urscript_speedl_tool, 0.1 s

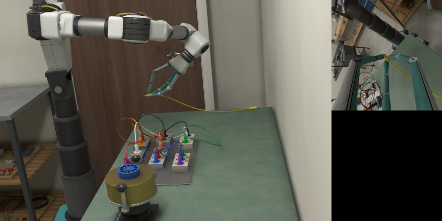R -115 535 1879, -75 66 -4, 66 75 3, 11, tips 0 -15 200, 9 4 198, -9 4 198. Base. Camera 664, -3 31 95, 99 11 0

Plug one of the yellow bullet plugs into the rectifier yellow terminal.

speedl(in_tool([-0.245, -0.015, 0.018, -0.71, -0.18, -0.15]), a=5)
rq_move(255)
set_thumb([0.000, 0.000, 0.000])
set_index([0.000, 0.000, 0.000])
set_middle([0.000, 0.000, 0.000])
set_base([0.000, 0.000, 0.00])
